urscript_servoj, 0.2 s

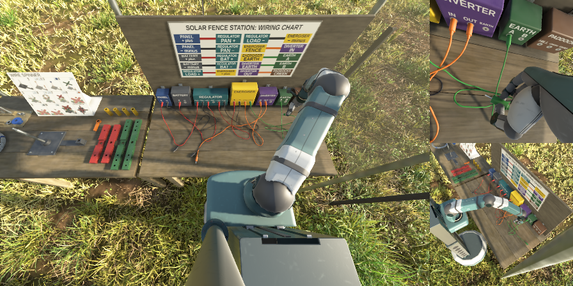R joints 31 61 70 49 3, 561 -284 144, -50 34 -80, 66 -44 -60, 1, tips 18 35 106, 19 57 108, 7 45 62. Torso joints 786. Base. Head 0 64. Camera 2 173 896, 44 0 -90, 0 -100 0
servoj([0.5440, 1.0633, 1.2154, 0.8630, 0.0462])
rq_move(253)
set_thumb([0.018, 0.035, 0.106])
set_index([0.019, 0.057, 0.108])
set_middle([0.007, 0.045, 0.062])
set_torso([0.786])
set_base([0.000, 0.000, 0.0000])
set_head([0.0012, 1.1158])

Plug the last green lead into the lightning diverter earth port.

servoj([0.4921, 1.0689, 1.2485, 0.6886, 0.5163])
rq_move(254)
set_thumb([0.020, 0.057, 0.092])
set_index([0.023, 0.035, 0.092])
set_middle([0.007, 0.044, 0.063])
set_base([0.000, 0.000, 0.0001])
